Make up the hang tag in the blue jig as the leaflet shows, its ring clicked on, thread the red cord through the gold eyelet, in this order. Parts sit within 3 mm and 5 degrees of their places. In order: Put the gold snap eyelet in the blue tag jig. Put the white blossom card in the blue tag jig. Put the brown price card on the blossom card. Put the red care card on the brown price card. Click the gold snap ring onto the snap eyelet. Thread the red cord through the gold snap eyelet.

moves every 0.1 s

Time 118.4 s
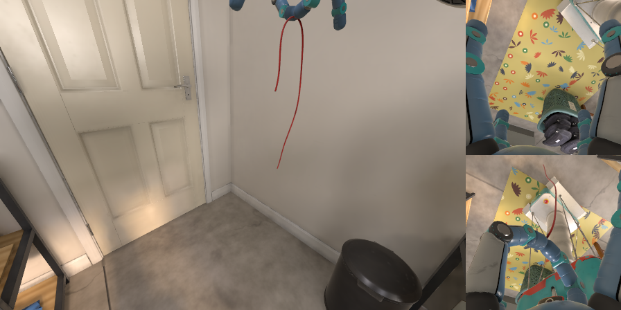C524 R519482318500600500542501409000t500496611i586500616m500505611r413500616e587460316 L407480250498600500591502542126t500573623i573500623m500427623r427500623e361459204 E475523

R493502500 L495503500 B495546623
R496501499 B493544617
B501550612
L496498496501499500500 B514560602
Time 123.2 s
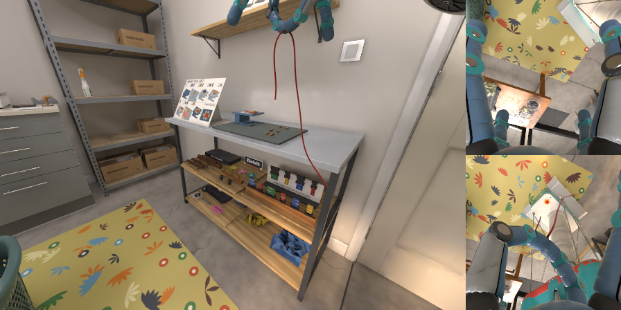C523 R519483323500600500542500409000t500495611i586500616m500505611r413500616e586463321 L407482255499600499591501542126t500573623i573500623m500427623r427500623e363461212 E475523

R500500499500499500500 B517505534
B512507515
R502501499500500500500 L501501500 B505508499
B504509493
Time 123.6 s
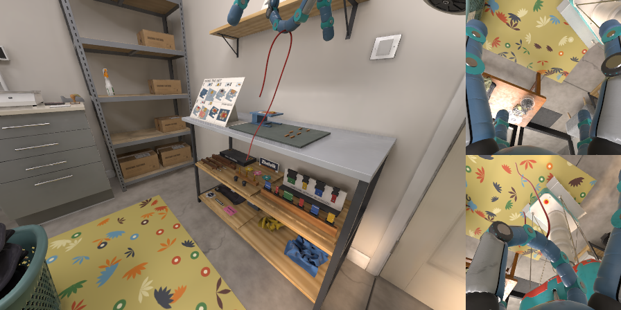C523 R519483323500600500542500409000t500495611i586500616m500505611r413500616e583462324 L407482255499600499591501542126t500573623i573500623m500427623r427500623e363461208 E475523

B509508496
B516508495
B523508490
B530507483
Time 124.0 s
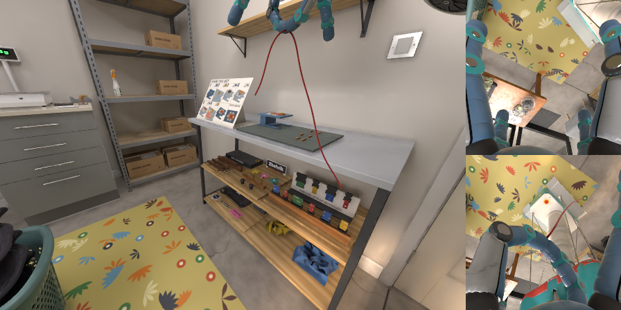C523 R519483323500600500542500409000t500495611i586500616m500505611r413500616e584462323 L407482255499600499591501542126t500573623i573500623m500427623r427500623e363461208 E475523

B538507480
B544506478
L499502502 B549505478
B554504478
